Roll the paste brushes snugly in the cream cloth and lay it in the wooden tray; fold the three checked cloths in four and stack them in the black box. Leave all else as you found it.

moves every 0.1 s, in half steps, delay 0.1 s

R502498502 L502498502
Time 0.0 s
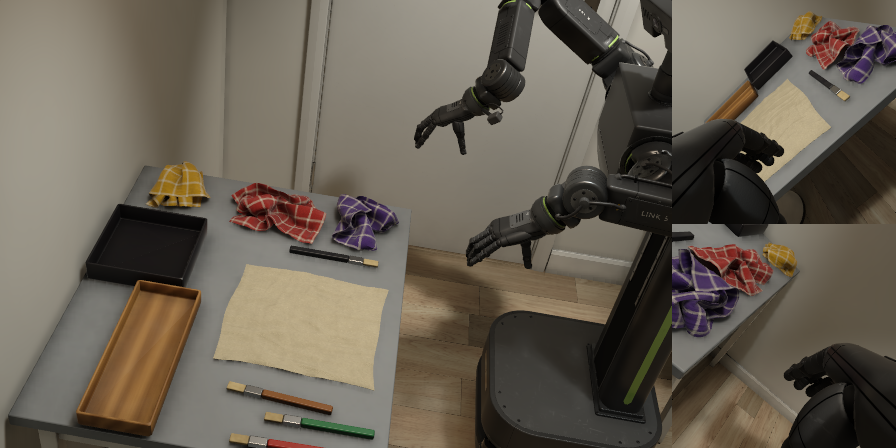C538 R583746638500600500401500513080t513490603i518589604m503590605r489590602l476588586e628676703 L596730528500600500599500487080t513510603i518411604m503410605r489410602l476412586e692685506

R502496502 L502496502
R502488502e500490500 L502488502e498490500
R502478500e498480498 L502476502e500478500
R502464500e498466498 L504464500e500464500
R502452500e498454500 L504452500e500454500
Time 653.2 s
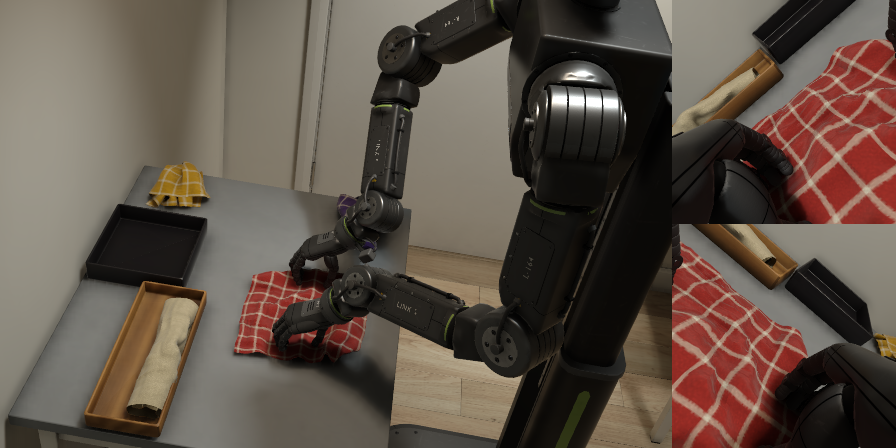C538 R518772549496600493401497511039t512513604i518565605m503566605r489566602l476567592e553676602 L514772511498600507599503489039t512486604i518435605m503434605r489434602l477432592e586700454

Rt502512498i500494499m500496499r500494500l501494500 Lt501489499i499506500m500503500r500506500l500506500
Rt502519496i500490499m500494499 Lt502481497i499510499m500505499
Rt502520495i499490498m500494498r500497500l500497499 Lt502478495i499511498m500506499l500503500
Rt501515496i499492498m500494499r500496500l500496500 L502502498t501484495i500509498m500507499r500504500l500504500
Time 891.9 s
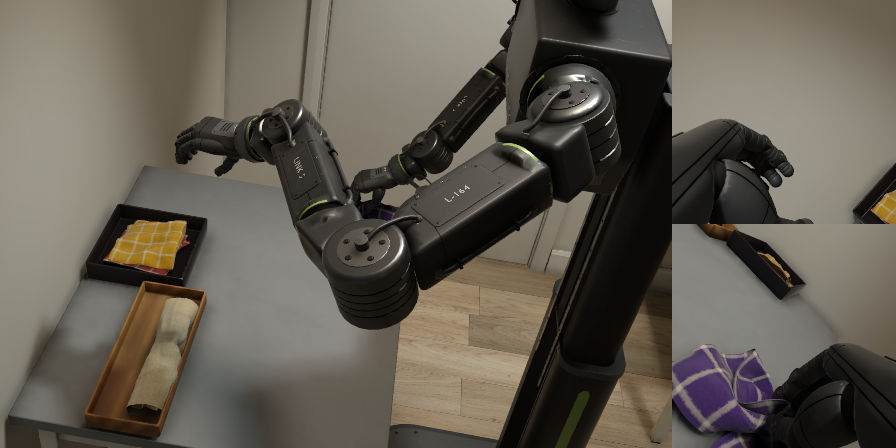C538 R540766599483598500402483499000t514536603i519547605m504544604r489541603l477543592e614674630 L471684515471592527586537466036t513485604i518436605m503436605r489436602l477434592e528650424

R493448493496498500500 L541544472502508498500t500502500i500499500m500499500r500498500l500499500
R493444493496498500500 L541548472502508496500i500499500
R491444491496496502500 L539548476i500499500m500499500l500499500
R491442491496496502500 L536548477500506498500l500499500
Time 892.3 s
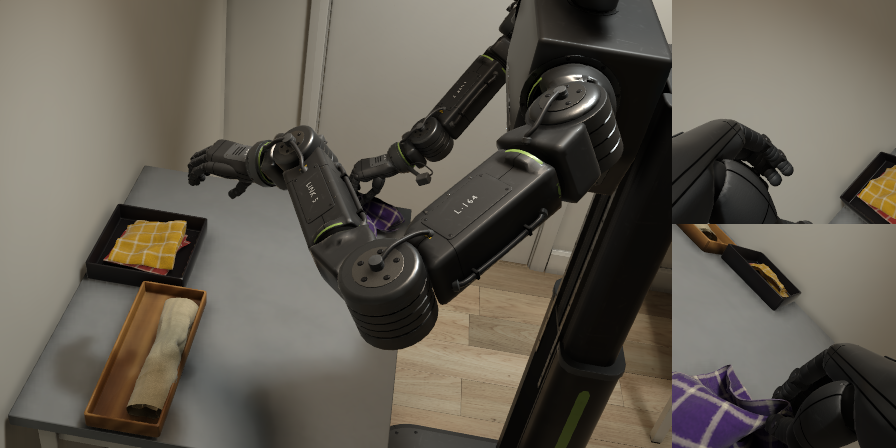C538 R539758598483599498401483498000t514536603i519547605m504544604r489540603l477543592e613669634 L477691511473592529585536463039t512487604i518435605m503435605r489434602l477433592e533652419

R489442489496496502500 L536550479500506498500t500501500i500499500m500499500r500499500l500499500
R487440489496496502500 L536550481500508498500
R485440486498496502500 L534548481500508498500i500499500m500499500r500499500l500499500
R483438484498496504500 L534548481500508498500
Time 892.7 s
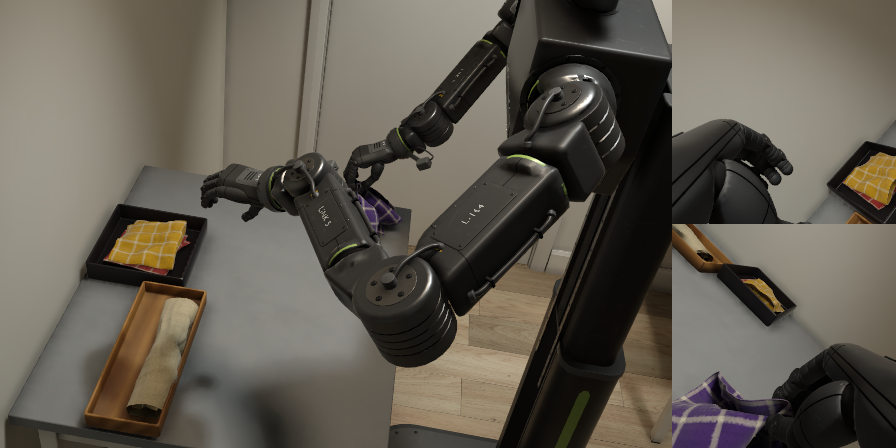C538 R537749597482598495402482496000t514536603i519547605m504544604r489540603l477543592e611663638 L482699508475592530584536460041t512488604i518434605m503434605r489433602l477432592e537655415

R482436482498496504500 L534548483500508498500t500501500i500499500m500499500r500499500l500499500
R482436480498494504500 L532550483500506498500e519508488
R480434478 L529550487500506498500t500501500i500499500m500499500r500499500l500499500
R478434478496494502500 L529550489500506498500
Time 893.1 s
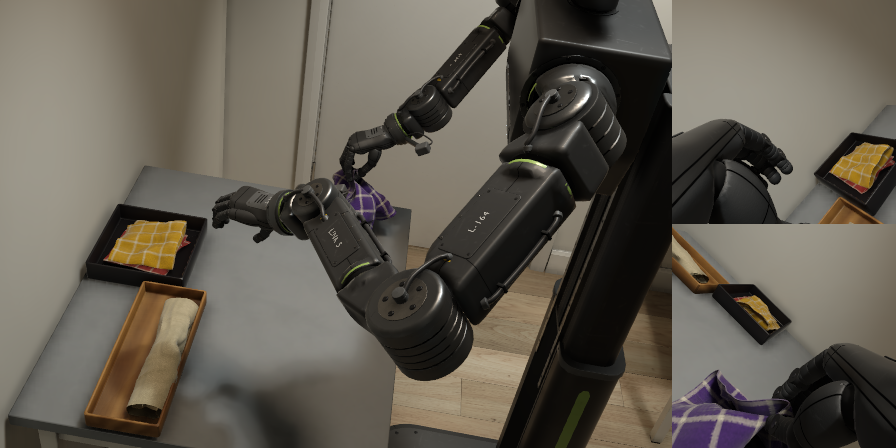C538 R534739594481598494402480494000t514536603i519547605m504544604r489540603l477543592e610658641 L487706506477592531583535457042t512488604i518433605m503433605r489433602l477431592e542657413

R478436478496496502500 L527548491500506498500
R486452482 L521536492
R493472489
L506506497500502500500
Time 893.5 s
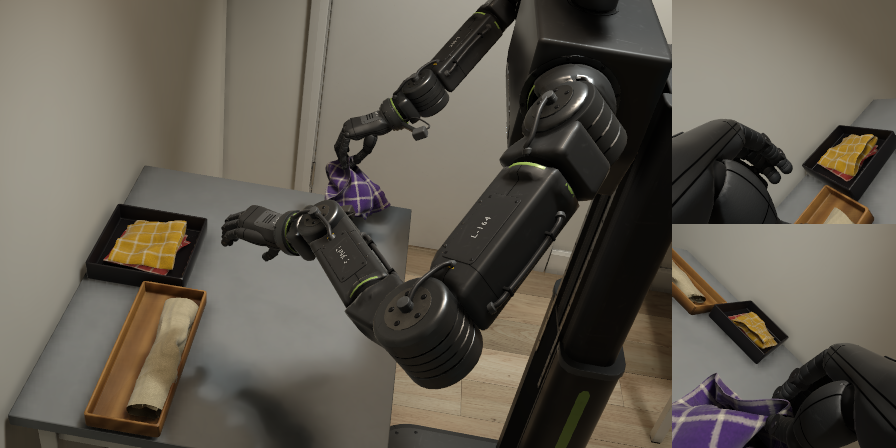C538 R530730591480598492402480493000t514536603i519547605m504544604r489540603l477543592e607654643 L491714505479593531582534454043t512489604i518433605m503432605r489432602l477430592e544659412

hold
hold
hold
hold
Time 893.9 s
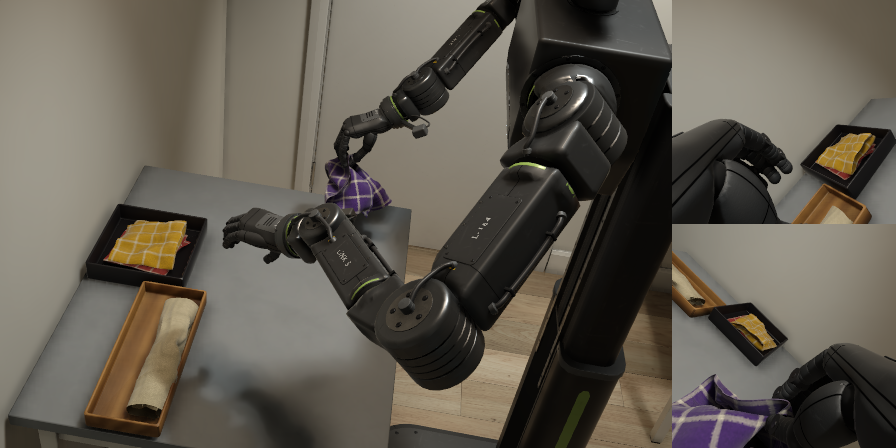C538 R530729590480598492402480492000t514536603i519547605m504544604r489540603l477543592e607653643 L491714504479593531582534454043t512489604i518433605m503432605r489432602l477430592e545659412

hold
hold
hold
hold
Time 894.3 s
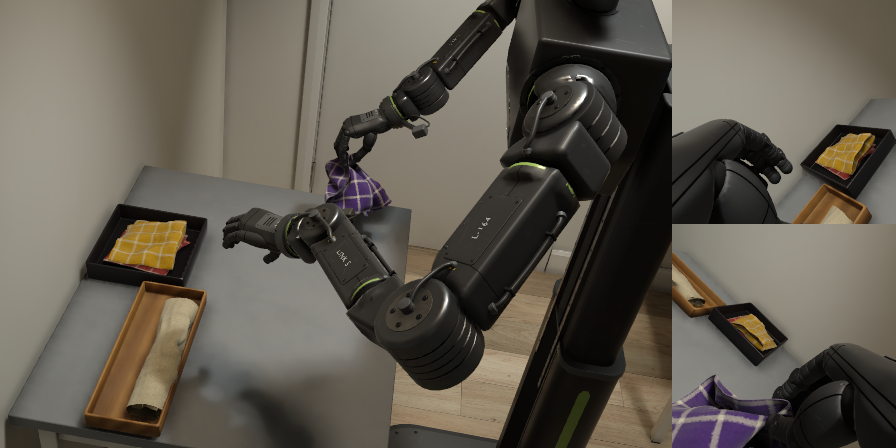C538 R530729590480598492402480492000t514536603i519547605m504544604r489540603l477543592e607653643 L491714504479593531582534454043t512489604i518433605m503432605r489432602l477430592e545659412

hold
hold
hold
hold
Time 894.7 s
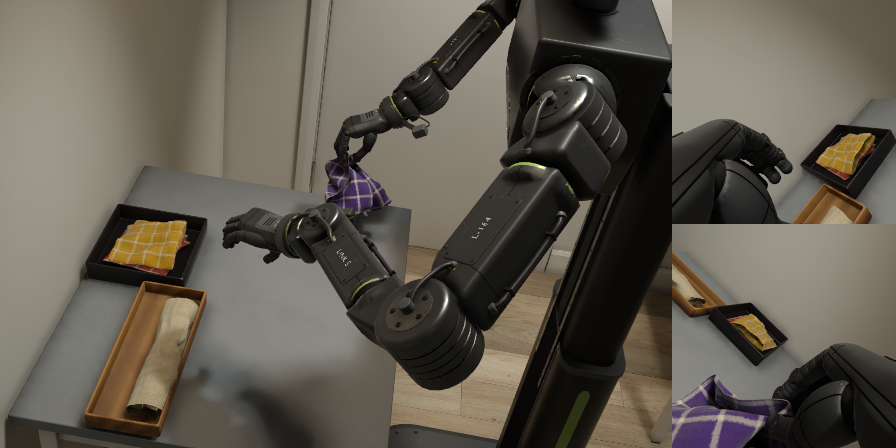C538 R530729590480598492402480492000t514536603i519547605m504544604r489540603l477543592e607653643 L491714504479593531582534454043t512489604i518433605m503432605r489432602l477430592e545659412

R482478480500498502500 L510508497
R464456460498496502500 L517516494500502500500
R449440443498494504500 L521524492
R446436438498492504500 L521524490500504500500
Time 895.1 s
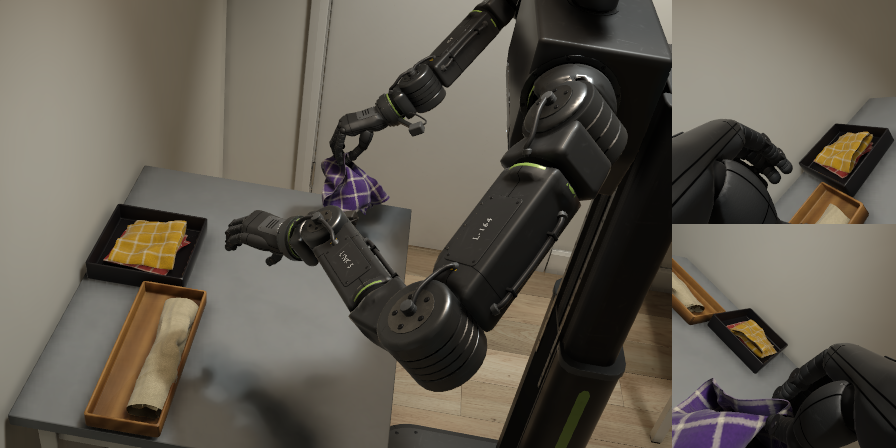C538 R528727588480598491403479492000t514536603i519547605m504544604r489540603l477543592e606654643 L492715504480593532582534453043t512489604i518433605m503432605r489432602l477430592e545660412

R446438436496492504500e453528487 L521524490
R448444439496492504500e449530485 L521522492
R450450441496492504500 L521522494500504500500
R449456443496492504500 L519520496
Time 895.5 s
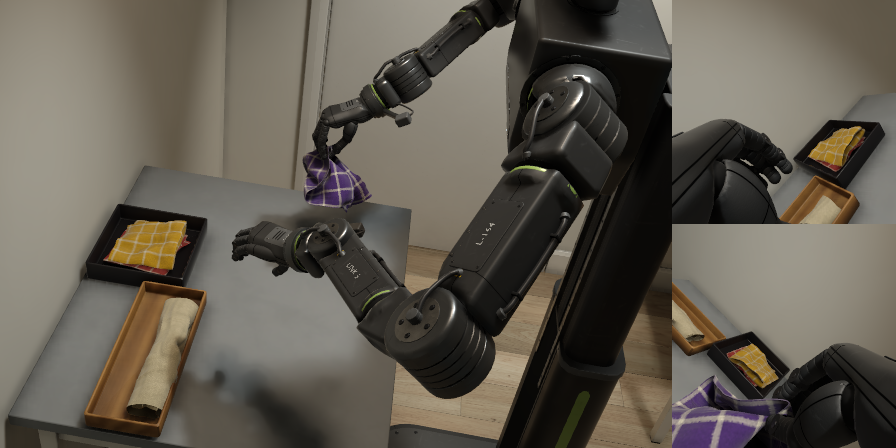C538 R518716577479597488403477488000t514536603i519547605m504544604r489540603l477543592e599659641 L496719503480593532581534452043t512489604i518433605m503432605r489432602l477430592e548661411

R451460445 L517518496
R451464447498494504500 L516516498
R453468449498494504500 L514516497500502500500
R455472449498494504500 L514514499
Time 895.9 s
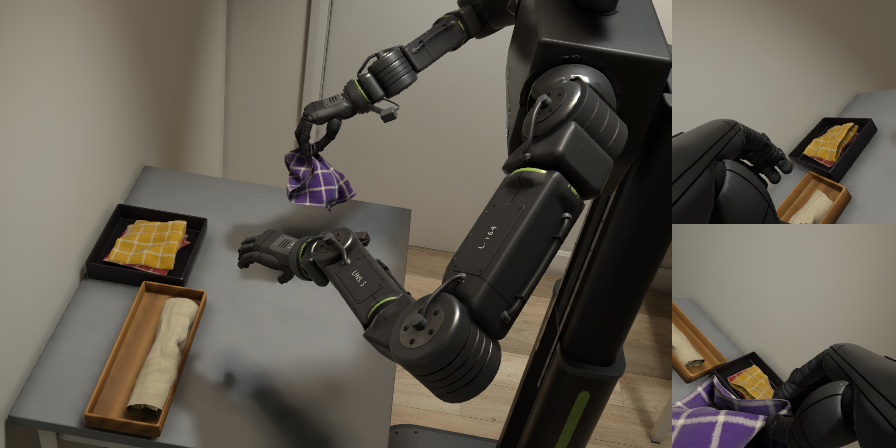C538 R510710569478596486404476485000t514536603i519547605m504544604r489540603l477543592e591664637 L498722502480593532580534451043t512489604i518433605m503432605r489432602l477430592e549663411

R457474451498494504500 L514514501
R456476453498494504500 L514512501
R458478456 L512512501
R460480456498494502500 L512510501500502500500
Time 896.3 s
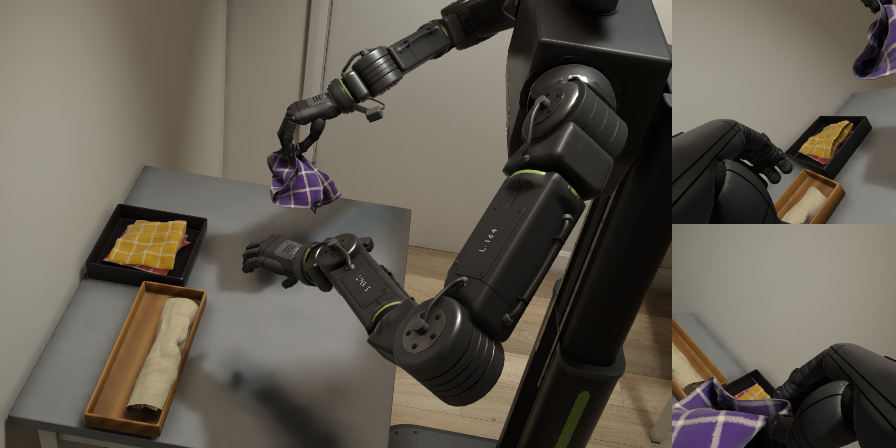C538 R503707561477596484405474482000t514536603i519547605m504544604r489540603l477543592e583669632 L500725502481593532580534450043t512489604i518433605m503432605r489432602l477430592e551664411

R462486458498494502500 L510510503
R464488462 L508508505
R475494473500496502500
hold
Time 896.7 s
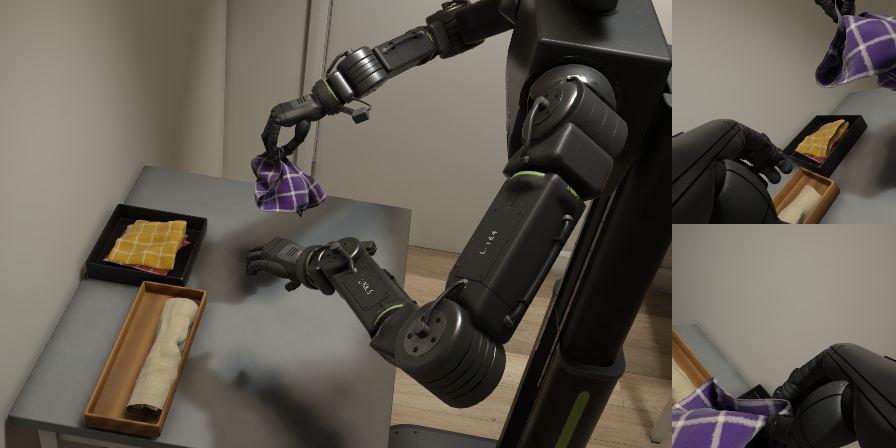C538 R496704555477596482406473480000t514536603i519547605m504544604r489540603l477543592e576672627 L501726503481593532580534450043t512489604i518433605m503432605r489432602l477430592e551665411

R497498494 L504500500
hold
hold
hold
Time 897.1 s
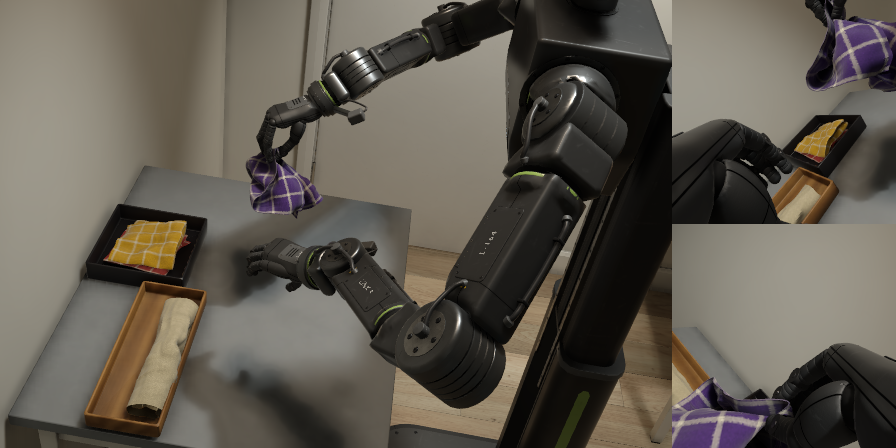C538 R495704553476596483406473479000t514536603i519547605m504544604r489540603l477543592e574673626 L501727503481593532580534450043t512489604i518433605m503432605r489432602l477430592e552666411

hold
hold
hold
hold
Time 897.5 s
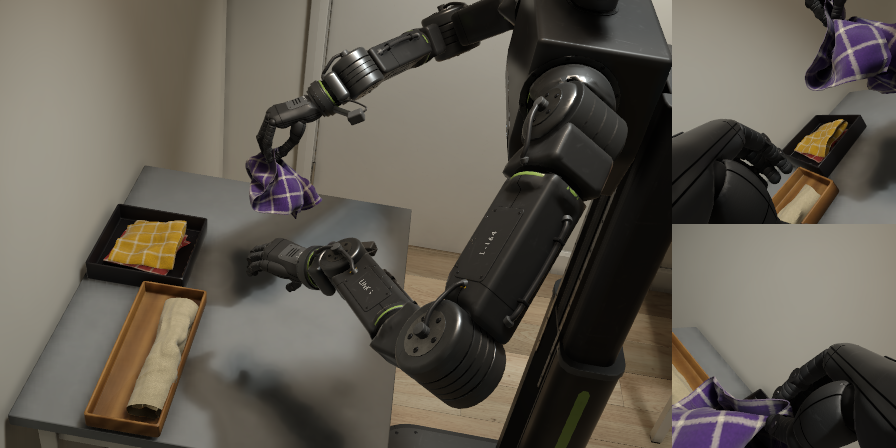C538 R495704553476596483406473479000t514536603i519547605m504544604r489540603l477543592e574673626 L501727503481593532580534450043t512489604i518433605m503432605r489432602l477430592e552666411

hold
hold
hold
hold
